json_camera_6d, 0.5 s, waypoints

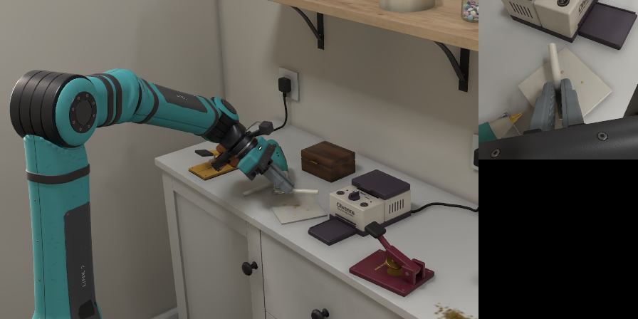R 110 61 1831, 73 67 10, -26 41 -88, 9. Camera 869, -7 -91 -41
{"arm": {"position": [0.110, 0.061, 1.831], "rotation": [0.631, -0.615, -0.473, -0.258, 0.408, -0.876], "gripper": 0.009}}

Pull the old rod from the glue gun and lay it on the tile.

{"arm": {"position": [0.110, 0.073, 1.836], "rotation": [0.631, -0.612, -0.477, -0.259, 0.413, -0.873], "gripper": 0.006}}
